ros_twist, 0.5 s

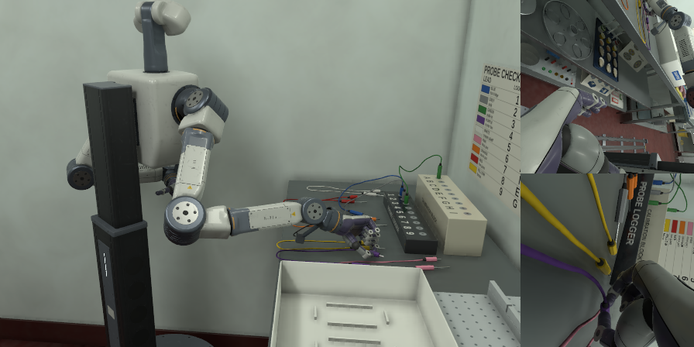R 295 -666 17, 18 -80 -58, 98 21 1, 2, tips 18 33 108, 19 55 110, 7 44 63, -10 41 57, -22 41 52. L 99 26 15, -83 -56 -3, -51 73 46, 96, tips 15 12 123, 21 -106 124, 4 -106 125, -13 -107 122, -28 -104 102. Base. Camera -656 -1246 591, 64 70 -31, 74 -67 1

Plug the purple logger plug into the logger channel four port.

right_twist: {linear: {x: 0.082, y: 0.025, z: 0.186}, angular: {x: 0.45, y: -0.35, z: -0.44}}
right_gripper: {position: 0.000}
right_thumb: {thumb_x: -0.002, thumb_y: -0.017, thumb_z: 0.013}
right_index: {index_x: -0.003, index_y: 0.016, index_z: 0.016}
right_middle: {middle_x: 0.000, middle_y: 0.002, middle_z: -0.002}
right_ring: {ring_x: 0.000, ring_y: 0.002, ring_z: -0.003}
right_little: {little_x: 0.000, little_y: 0.001, little_z: -0.002}
left_twist: {linear: {x: 0.000, y: 0.000, z: 0.000}, angular: {x: 0.00, y: 0.00, z: 0.00}}
left_gripper: {position: 0.096}
left_thumb: {thumb_x: 0.000, thumb_y: 0.000, thumb_z: 0.000}
left_index: {index_x: 0.000, index_y: 0.000, index_z: 0.000}
left_middle: {middle_x: 0.000, middle_y: 0.000, middle_z: 0.000}
left_ring: {ring_x: 0.000, ring_y: 0.000, ring_z: 0.000}
left_little: {little_x: 0.000, little_y: 0.000, little_z: 0.000}
cmd_vel: {linear: {x: 0.000, y: 0.000}, angular: {z: 0.000}}
